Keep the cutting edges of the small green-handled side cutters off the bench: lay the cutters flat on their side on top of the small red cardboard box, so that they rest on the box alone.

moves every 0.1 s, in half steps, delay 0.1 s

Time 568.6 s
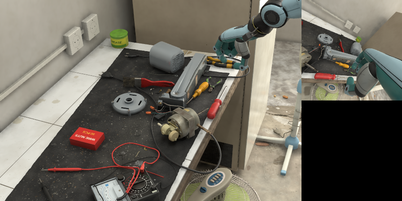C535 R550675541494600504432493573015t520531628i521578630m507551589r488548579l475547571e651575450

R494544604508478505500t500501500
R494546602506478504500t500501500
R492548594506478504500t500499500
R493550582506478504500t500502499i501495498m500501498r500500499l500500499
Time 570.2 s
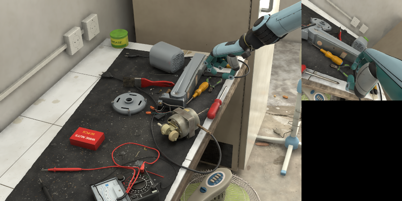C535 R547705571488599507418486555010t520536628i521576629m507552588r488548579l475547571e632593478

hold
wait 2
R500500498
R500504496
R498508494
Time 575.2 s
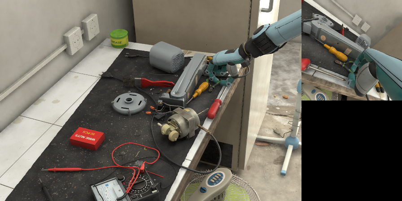C535 R547711570488599507418486555000t520543628i522565630m508553575r488551567l474549561e632597478

R500454500t502513493i503487492m500501499r500501499l500501499
R500430500t502508496i502491495r500501498
R498410498t502507496i502492495
R491396493t502509496i502490494
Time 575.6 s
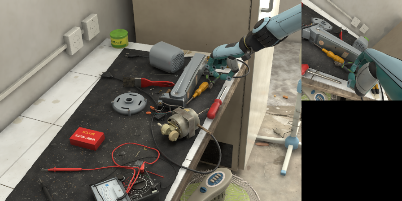C535 R547704570488599508418486555000t520543628i522565630m508554574r488552566l474550560e633594477

R481390488500498498500t502511495i502489493
R465400481500492498500t502512494i503487492r500500501
R450414472500482498500t502514493i503486491
R433438460500470500500t502516491i503484489
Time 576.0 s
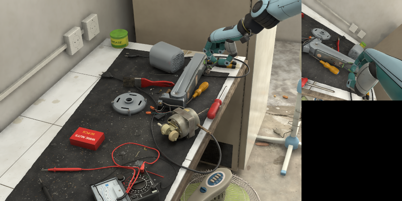C535 R542685567489599508416486552000t521544628i522565630m508554574r488551566l474550560e635584472

R416456451500460500500i504484489m500500501
R400474444498454500500t502517491i503482489
R387488437498450500500
R379496434498450502500
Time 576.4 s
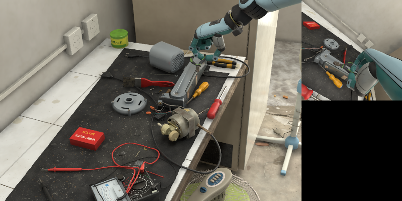C535 R527680559488599505406487531000t521544628i523565631m508554575r488551567l474550560e630585474

R377500432498448502500
R375500430498450502500
R375500430498450502500
R375500430498450502500
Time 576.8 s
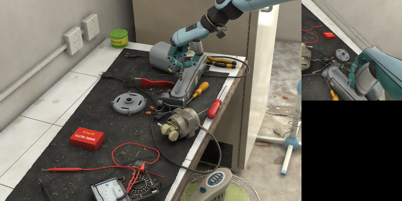C535 R510680549488599502401488507000t521544628i523565631m508554575r488551567l474550560e622588479

R375502432498450502500
R375502430498448502500
R375502430498448504500
R375500430498450504500
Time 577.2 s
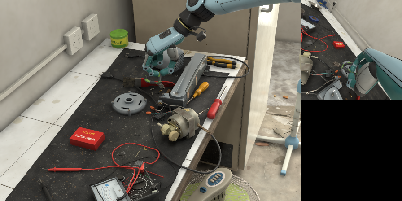C535 R488680536488599497404488475000t521544628i523565631m508554575r488551567l474550560e605596485

R375502430498450502500
R375502430498450502500
R373502430498450502500
R375504430498450502500
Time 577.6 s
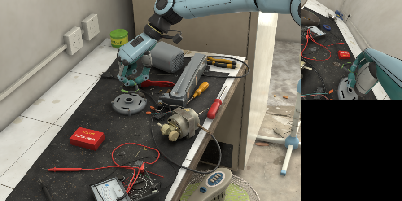C535 R468680525490599494414488450000t521544628i523565631m508554575r488551567l474550560e587606490

R377504432498450502500
R383514434498452502500
R391522439498454502500e374646520
R402540444498464502500e386652515
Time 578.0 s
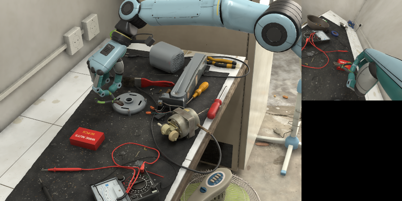C535 R448681514492599491431488429000t521544628i523565631m508554575r488551567l474550560e567624493

R410558449498474502500e401646508
R425572456
R439580465
R456572474498498500500
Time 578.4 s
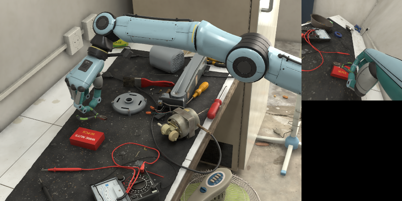C535 R435691506493599490440487421000t521544628i523565631m508554575r488551567l474550560e553645494

R467558481
R481540488
R490518495500500502500t503517490i503482487
hold
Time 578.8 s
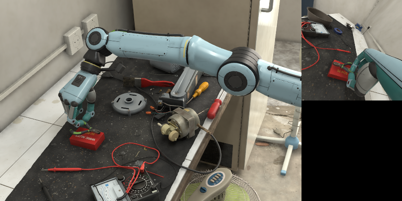C535 R431699504493599489440487421000t521544628i523565631m508554575r488551567l474550560e549652493

hold
R500500500
hold
hold
R496504502500498500500
